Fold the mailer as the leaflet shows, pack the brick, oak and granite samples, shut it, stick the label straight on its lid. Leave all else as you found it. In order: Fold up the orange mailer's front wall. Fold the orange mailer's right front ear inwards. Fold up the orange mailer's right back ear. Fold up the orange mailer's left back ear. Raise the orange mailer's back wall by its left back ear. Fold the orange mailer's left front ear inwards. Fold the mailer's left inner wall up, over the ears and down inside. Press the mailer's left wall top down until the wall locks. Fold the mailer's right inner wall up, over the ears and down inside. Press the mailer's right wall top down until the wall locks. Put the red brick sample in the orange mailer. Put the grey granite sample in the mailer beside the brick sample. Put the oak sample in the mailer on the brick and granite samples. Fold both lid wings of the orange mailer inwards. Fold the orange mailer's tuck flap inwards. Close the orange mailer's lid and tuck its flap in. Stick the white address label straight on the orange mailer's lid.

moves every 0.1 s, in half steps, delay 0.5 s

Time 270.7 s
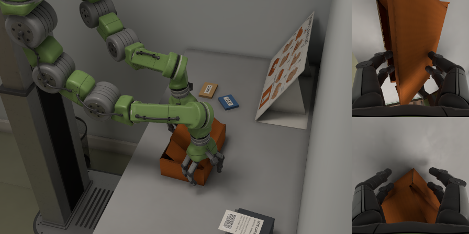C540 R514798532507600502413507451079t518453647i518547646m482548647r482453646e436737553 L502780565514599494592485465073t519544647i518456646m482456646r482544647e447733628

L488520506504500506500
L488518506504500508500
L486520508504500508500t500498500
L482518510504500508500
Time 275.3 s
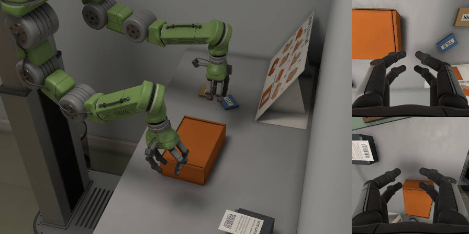C540 R488765508516599493408517536039t518473646i518527646m482527647r482473647e419736550 L529771599500600500537500593018t519517647i518483646m482483646r482517647e462720637

R467512428454486522500
R465506422450484526500
R467496420444480530500
R471482418440476532500 L498500502
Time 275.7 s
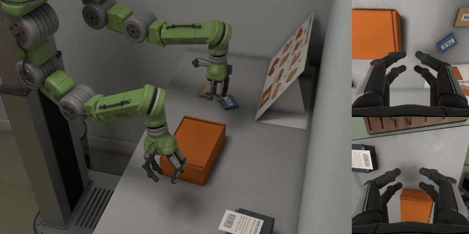C540 R484769499509597478406516530039t518473646i518527646m482527647r482473647e417738551 L529771598500600500537500593018t519517647i518483646m482483646r482517647e462720637

R479466422436472534500
R489454430434468535500
R502444440434464537500
R518438456434460539500
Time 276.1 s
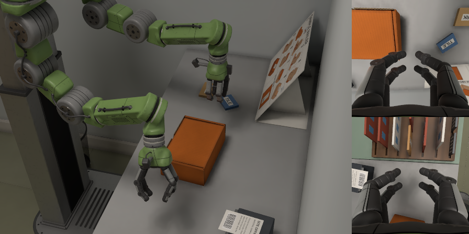C540 R478772484499587452402508517039t518473646i518527646m482527647r482473647e415740553 L529771598500600499537500593018t519517647i518483646m482483646r482517647e462720637

R536436474434456541500
R554442496434452543500
R568454519438448548500
R578472539442446550500
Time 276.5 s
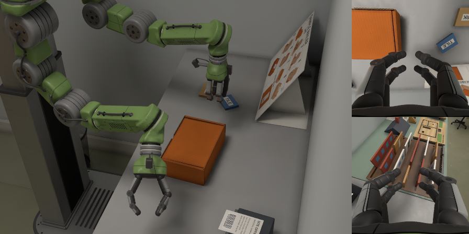C540 R473765466494557418401486498039t518473646i518527646m482527647r482473647e411744556 L529771598500600500537500593018t519517647i518483646m482483646r482517647e462720637

R584490555446444550500
R585510569452442550500
R581528575460444550500
R571542575466446548500
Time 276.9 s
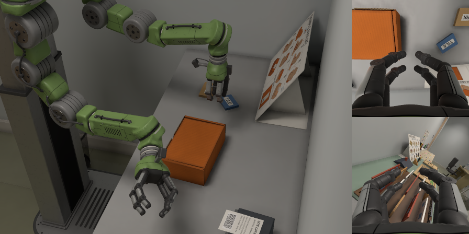C540 R481751459512514402414452483039t518473646i518527646m482527647r482473647e406748559 L529771599500600500537500593018t519517647i518483646m482483646r482517647e462720637

R559552566472448544500
R546558554480454542500
R532558540488460538500
R520558528492466536500
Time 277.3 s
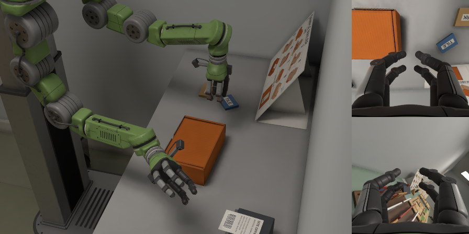C540 R502748471554488417451415480039t518473646i518527646m482527647r482473647e400752562 L529771599500600500537500593018t519517647i518483646m482483646r482517647e462720637

R510556516496472534500e506504492
R500554504500480532500e508504490
R492550496504486530500e508502488
R488542492504490526500e508498488
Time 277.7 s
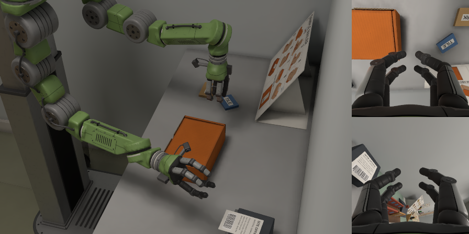C540 R514759484579495439483402486039t518473646i518527646m482527647r482472647e399753563 L529771599500600500537500593018t519517647i518483646m482483646r482517647e462720637

R486536490504492522500e508498490
R486528490504496518500e508500490
R488520492504498514500e506500492 Le500492500
R492512496502498510500e504498494
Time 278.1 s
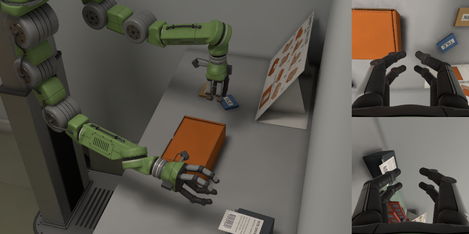C540 R517772488589514457510401489039t518472646i518527646m482527647r482472647e400755561 L529771599500600499537500593018t519517647i518483646m482483646r482517647e462720637

R494506498e502498496
Re502500498
hold
hold
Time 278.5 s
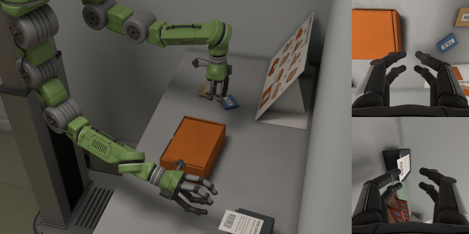C540 R514781486587531462529405487039t518473646i518527646m482527647r482472647e401755559 L529771598500600500537500593018t519517647i518483646m482483646r482517647e462720637

R504502500t500503500i500497500m500496500r500504500
R510508498t500504500i500495500m500495500r500505500
R518518494t500504500m500495500r500505500
R524526490t500500501i500499500m500499500r500501500
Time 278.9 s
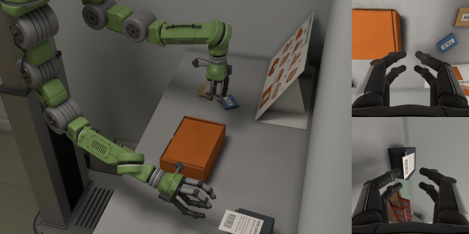C540 R513783485586534463532406487039t518473646i518527646m482527647r482472647e401755559 L529771599500600500537500593018t519517647i518483646m482483646r482517647e462720637

R528530488t500504499i500494498m500494498r500506498
R530532488t500502500i500498500m500498500r500502500
R530524488t500503499i500496499m500495499r500505499
R528514490t500506498i500491497m500491497r500509497
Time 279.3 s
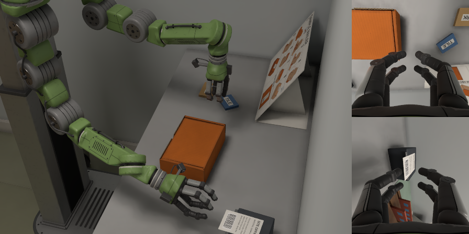C540 R515784484586534463532406487032t518476646i518524646m482524647r482476647e402755558 L529771599500600500537500593018t519517647i518483646m482483646r482517647e462720637

R520504492t500500501i500501501m500501501r500499501
R512498496
R506498500t500497501m500506502r500494502
Rt500499500
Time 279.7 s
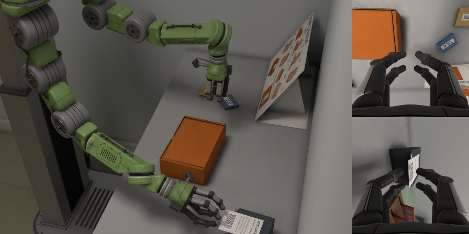C540 R522791481587534463532406487026t518479646i518520646m482520646r482480646e408754553 L529771598500600500537500593018t519517647i518483646m482483646r482517647e462720637

hold
Rt500503500i500497500m500497500r500503500
Rt500505500i500495500m500495500r500505500
Rt500505500i500495500m500495500r500505500
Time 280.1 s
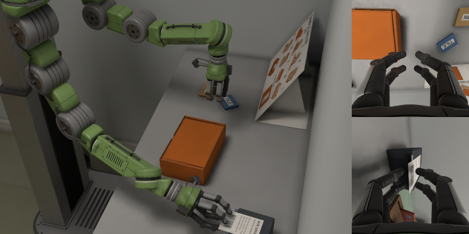C540 R526793480586534463532406487024t518479647i518520646m482519647r482481647e413753550 L529771598500600500537500593018t519517647i518483646m482483646r482517647e462720637

Rt500505500i500495500m500495500r500505500
Rt500505500i500495500m500495500r500505500
Rt500505500i500495500m500495500r500505500
Rt500505500i500495500m500495500r500505500
Rt500505500i500494500m500495500r500505500
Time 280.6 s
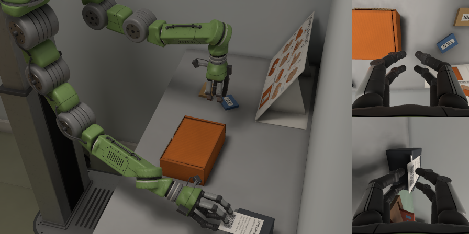C540 R526793480586534463532406487019t518482647i518518647m482518647r482482647e413753550 L529771598500600500537500593018t519517647i518483646m482483646r482517647e462720637

Rt500505500i500494500m500495500r500505500
Rt500505500i500494500m500495500r500505500
Rt500502499i500496498m500497498r500503498
Rt500506497i500490495m500491496r500508496
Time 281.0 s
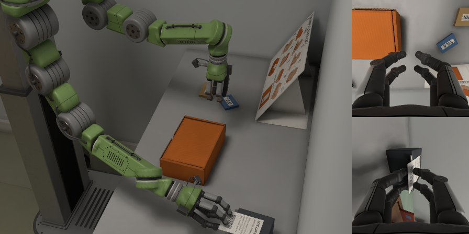C540 R526793480586534463532406487006t518489647i518511647m482512647r482488647e413753550 L529771598500600500537500593018t519517647i518483646m482483646r482517647e462720637

Rt500510494i500485491m500485492r500514492
Rt500511494i500484491m500485492r500514493
Rt500510495i500484492
R496500502m500486493
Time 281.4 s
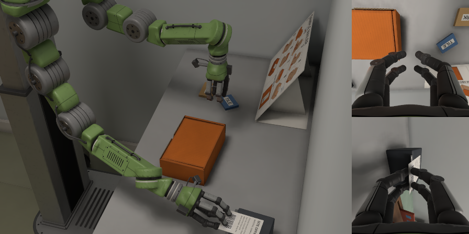C540 R526793480586534463532406487000t518493647i518508648m482508647r482492647e413753550 L529771599500600500537500593018t519517647i518483646m482483646r482517647e462720637

R494492502i500485493
R492482504
R488464506
R484442510
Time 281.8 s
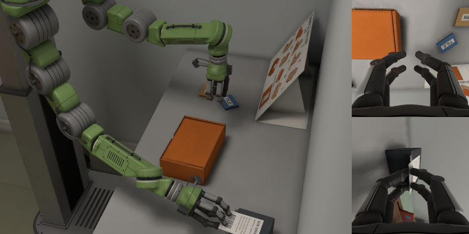C540 R527792480587534463531406487000t518494646i518506646m482506646r482494645e413753550 L529771598500600500537500593018t519517647i518483646m482483646r482517647e462720637

R480428520500500498500
R478426536
R474442560
R471462582
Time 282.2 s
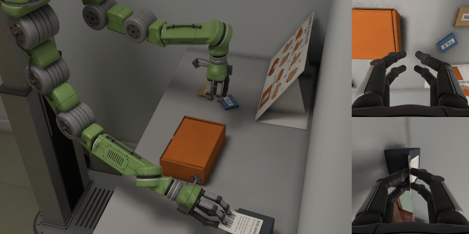C540 R526791480586535463532406487000t518495645i518506646m482506646r482495645e413753550 L529771598500600500537500593018t519517647i518483646m482483646r482517647e462720637

R469478592
R469486596
R469492596500498498500
R469496596
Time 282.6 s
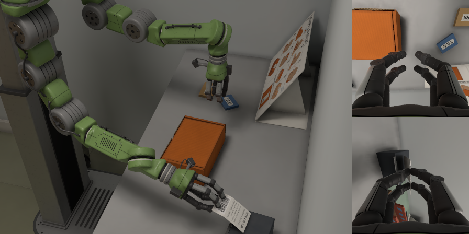C540 R521776485587534463531406486000t518495645i518506646m482506646r482495645e407752555 L529771598500600500537500593018t519517647i518483646m482483646r482517647e462720637

R469500598500498500500
R469500596
R469500596
R469504596500496498500
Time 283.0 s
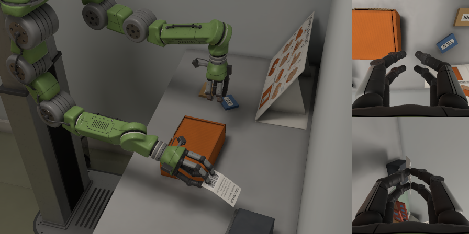C540 R515772505586534463531406486000t518495645i518506646m482506646r482495645e395752565 L529771599500600500537500593018t519517647i518483646m482483646r482517647e462719637

R469506596
R469508596500498500500
R471508594
R471508588
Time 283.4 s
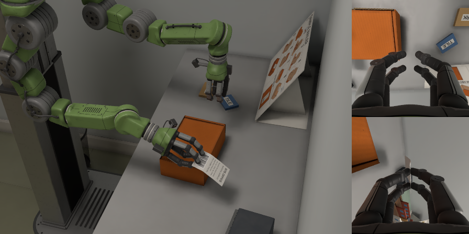C540 R507772528587535464532406487000t518495645i518506646m482506646r482495645e378751570 L529771599500600500537500593018t519517647i518483646m482483646r482517647e462719637

R475508576
R480506560500498500500
R486504542
R490504526
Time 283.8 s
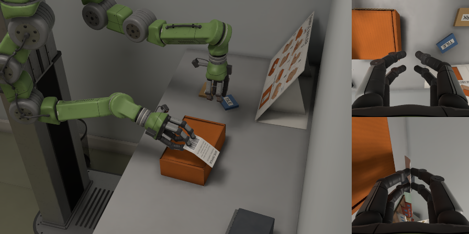C540 R502773546587534465532406487000t518495645i518506646m482506646r482495645e371750567 L529771599500600500537500593018t519517647i518483646m482483646r482517647e462719637

hold
R498500504
hold
hold
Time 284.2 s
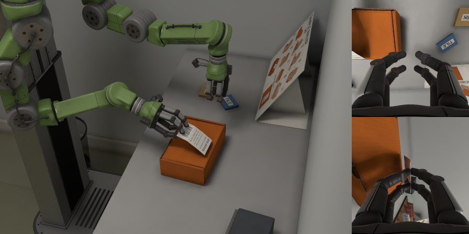C540 R497775560587534465532406488000t518495645i518506646m482506646r482495645e368750560 L529771599500600500537500593018t519517647i518483646m482483646r482517647e462719637

R498506502502500502500 L492500488
R496512502502500504500 L484504472
R494520502502500506500 L474508450
R494526504504498508500 L467510430
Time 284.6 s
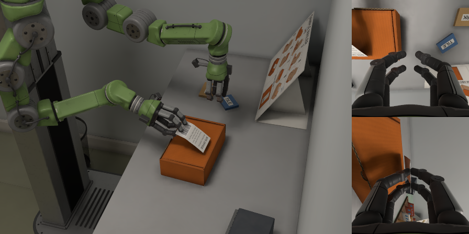C540 R496775563587534466532406488000t518495645i518506646m482506646r482495645e369750558 L529771599500600499537500593018t519517647i518483646m482483646r482517647e462719637

R494528504504498510500 L461512418500500498500
R494526502504500510500 L459514414
R494524504504500510500 L459512414
R494522504504500508500 L459516416498498498500
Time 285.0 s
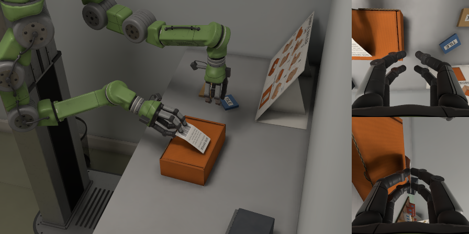C540 R496777563587536466534407487000t518495645i518506646m482506646r482495645e369750558 L527772594500600500537500593018t519517647i518483646m482483646r482517647e462719636

R496516504502500506500 L459528422
R496508502 L461540432496500496500
R498502502 L468542450496500494500
L478538470
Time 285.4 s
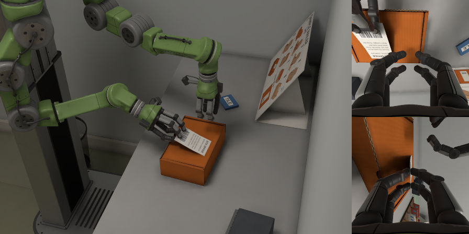C540 R495783563584543467540410484000t518495645i518506646m482506646r482495645e369751559 L519775577501600500537499593018t519517647i518483646m482483646r482517647e460719628

Rr500512495 L488530488
L496524500498500498500
L500518502
R502498502 L498516504i500499500
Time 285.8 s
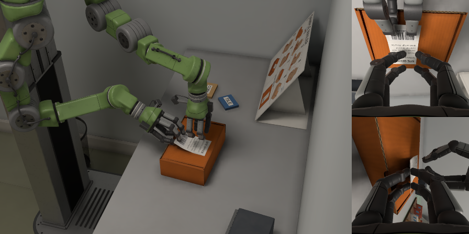C540 R494786563583547468543411483000t518495645i518506646m482506646r482495645e370751559 L511782560503600500536499593018t519517647i518483646m482483646r482517647e458719619

L498516504
R502494502t500507497i500489495m500489495r500509496 L498520504500500502500
R502492500t500503499i500496498m500496498r500503499 L498522504500500504500
R502490500t500500499i500500499m500500499r500500499 L498524504502500506500i500498502
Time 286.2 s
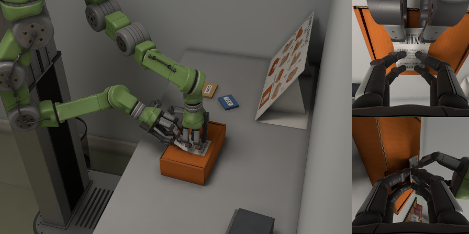C540 R494787563582547468543412483000t518494646i518506646m482506646r482495645e370751559 L509788557505600499536499593018t519517646i518484646m482483646r482517647e457722618

R502488502t500499500i500501500m500501500r500499500 L498526504502500506500
R502490500t500502499i500499500m500499500r500502499 L498528504502500506500t499500501
R504490500t500502499i500501500m500501500r500502499 L498530506t499500501i500497502r500500501
R504492500t500501498i500503500m500503500r500501498
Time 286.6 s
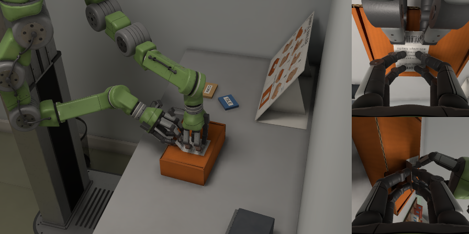C540 R495787563582547468544412483000t518494646i518506647m482507646r482494646e370751559 L509790557504600499536500593017t519517646i518484646m482483646r482517647e457722617

R502492500t500495498i500510500m500509500r500495498 Li500496502
Rt500493498r500494498 Lm500499502
Rt500494498m500507500r500494498
Rt500497499m500504501r500497499 Li500495502m500498502
